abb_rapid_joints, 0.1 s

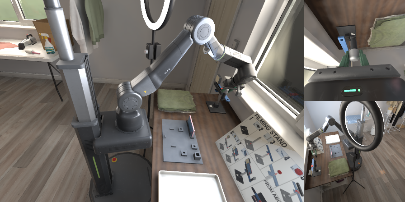R joints -3 51 58 37 65 -86, 711 106 253, 14 55 -82, -97 25 0, 29. Torso joints 505. Base. Camera 32 -608 743, 19 79 -59, 98 -19 6
MoveAbsJ [-3.2,50.8,57.6,36.9,65.0,-86.5], vmax, fine, tool0;
g_MoveTo 29.1;
Set_torso [505.5];
Set_base [0.0,0.0,0.0];

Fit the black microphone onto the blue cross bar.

MoveAbsJ [-4.4,52.2,53.5,36.3,66.3,-83.8], vmax, fine, tool0;
g_MoveTo 0.3;
Set_base [0.2,0.0,0.0];
